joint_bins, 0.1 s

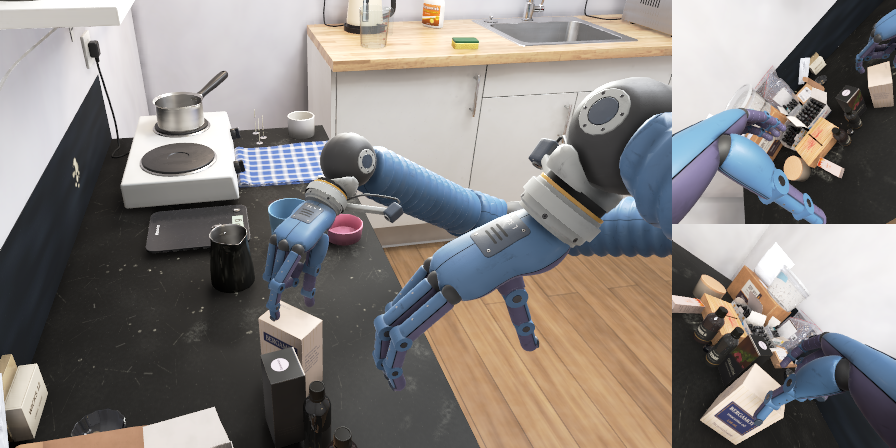R joints 55 49 -21 97 83 -69 -20, 825 -378 927, 25 25 -94, 66 66 35, 47, tips 15 -2 142, 15 85 142, 6 34 80, -9 31 71. L joints 122 21 -91 103 -103 87 -98, 701 -92 1084, 0 0 -100, -100 0 0, 116, tips 15 27 139, 23 -111 142, 6 -111 142, -11 -111 137. Torso joints 233. Camera 896 262 1455, -17 -84 -52, -98 20 1

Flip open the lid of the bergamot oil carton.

126 128 128 128 128 130 127 103 128 128 128 128 128 128 128 128 128 128 128 128 128 128 128 128 128 128 128 255 128 128 128 128 128 128 128 128 128 128 128 128 128
